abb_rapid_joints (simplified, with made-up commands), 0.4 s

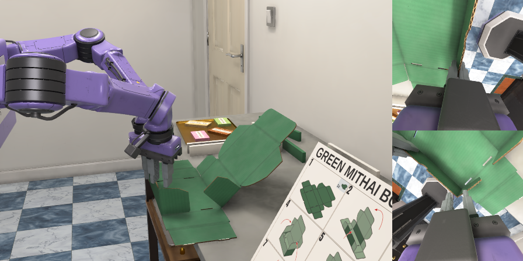R joints 108 49 60 105 -55 -68 14, 501 -158 100, 4 28 -96, 79 -60 -14, 26. L joints 99 17 63 92 -61 -77 4, 490 26 46, 3 0 -100, -100 -2 -3, 7. Torso joints 757. Base. Camera 376 -1270 539, 18 94 -27, 98 -20 -3
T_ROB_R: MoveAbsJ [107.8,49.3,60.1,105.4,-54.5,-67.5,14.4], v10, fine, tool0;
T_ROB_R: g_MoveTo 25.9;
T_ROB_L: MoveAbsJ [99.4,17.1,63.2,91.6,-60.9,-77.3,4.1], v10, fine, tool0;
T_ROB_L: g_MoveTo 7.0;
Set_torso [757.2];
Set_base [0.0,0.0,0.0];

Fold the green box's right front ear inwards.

T_ROB_R: MoveAbsJ [100.1,45.1,65.3,106.0,-63.6,-64.6,-15.4], v150, fine, tool0;
T_ROB_R: g_MoveTo 30.9;
T_ROB_L: MoveAbsJ [98.9,17.0,63.0,91.1,-60.9,-77.2,3.8], v10, fine, tool0;
T_ROB_L: g_MoveTo 0.0;
Set_torso [758.4];
